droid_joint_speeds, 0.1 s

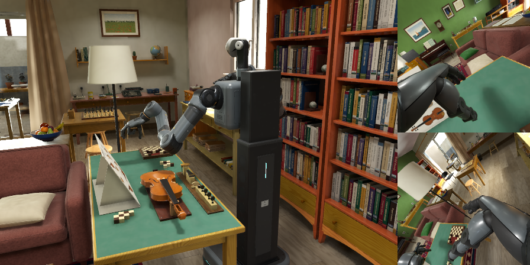R joints 28 42 10 129 83 -83 87, 518 -130 462, -11 94 -32, 95 0 -30, 96, tips 17 -13 122, 29 106 124, 6 107 125, -18 107 121. L joints -8 42 6 121 -2 -100 87, 448 522 183, 19 13 -97, -14 -98 -15, 80, tips 17 2 124, 28 -95 125, 6 -95 125, -13 -40 66. Torso joints 627. Camera -1361 962 661, 87 -43 -25, -45 -89 -2

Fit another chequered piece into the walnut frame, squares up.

[0.01, 0.00, -0.01, 0.00, 0.00, 0.00, 0.01, 0.00, 0.000, 0.000, 0.000, 0.000, 0.000, 0.000, 0.000, 0.000, 0.000, 0.000, 0.000, 0.000, -0.52, 0.08, 0.78, 0.29, 0.33, 0.08, -0.49, 0.16, 0.000, 0.000, 0.000, 0.000, 0.000, 0.000, 0.000, 0.000, 0.000, 0.000, 0.000, 0.000, -0.003]
